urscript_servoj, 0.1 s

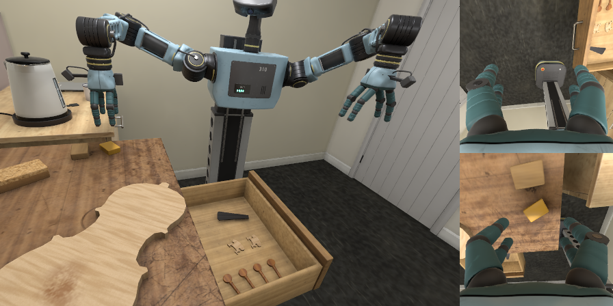R joints 41 118 -41 107 -69 87 -6, 317 -523 1019, 0 0 -100, -100 -6 0, 83, tips 19 -49 131, 19 49 131, -19 49 131, -19 -49 131. L joints 131 34 -119 77 -57 95 -54, 523 210 1111, 0 0 -100, 0 -100 0, 112, tips 19 66 131, 19 -66 131, -19 -66 131, -19 66 131. Torso joints 655. Camera 1037 -364 1279, -84 28 -47, 26 96 11
servoj([0.7120, 2.0671, -0.7072, 1.8723, -1.1968, 1.5243, -0.0993]) # right
rq_move(67) # right
set_thumb([0.019, -0.049, 0.131]) # right
set_index([0.019, 0.049, 0.131]) # right
set_middle([-0.019, 0.049, 0.131]) # right
set_ring([-0.019, -0.049, 0.131]) # right
servoj([2.2861, 0.5871, -2.0758, 1.3362, -0.9966, 1.6522, -0.9509]) # left
rq_move(0) # left
set_thumb([0.019, 0.066, 0.131]) # left
set_index([0.019, -0.066, 0.131]) # left
set_middle([-0.019, -0.066, 0.131]) # left
set_ring([-0.019, 0.066, 0.131]) # left
set_torso([0.655])

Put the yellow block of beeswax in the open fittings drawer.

servoj([0.7318, 2.0587, -0.7632, 1.8879, -1.2273, 1.4851, -0.2889]) # right
rq_move(66) # right
set_thumb([0.019, -0.050, 0.132]) # right
